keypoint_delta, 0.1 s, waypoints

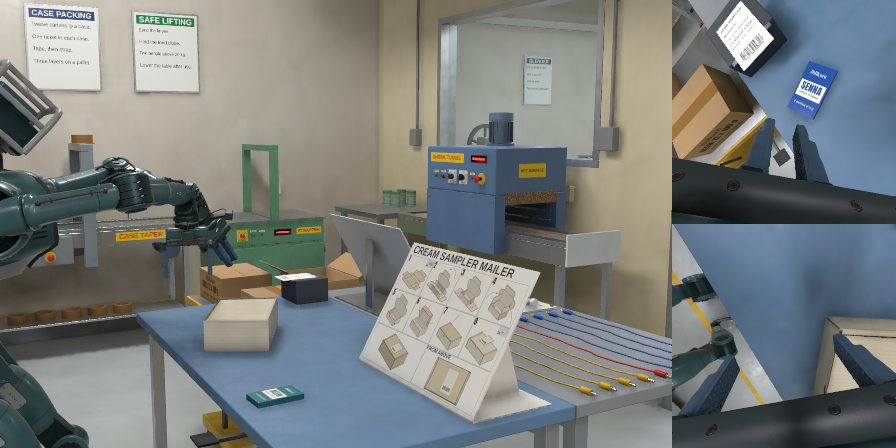R -401 374 1949, 0 100 -1, 96 0 27, 105. L -319 383 2176, 49 83 26, -36 46 -81, 22. Base. Camera 1327, 0 13 99, 100 1 0

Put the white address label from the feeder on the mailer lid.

R500500500501500500501499500 L534526498524482533540454515 B500500500
